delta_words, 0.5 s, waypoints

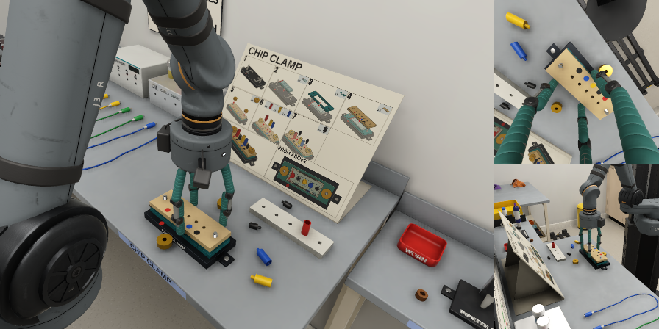R -47 456 467, 0 100 0, -64 0 -77, 78. Base. Camera 502, 6 57 82, 100 -10 0

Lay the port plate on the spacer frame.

R down 3 close 7
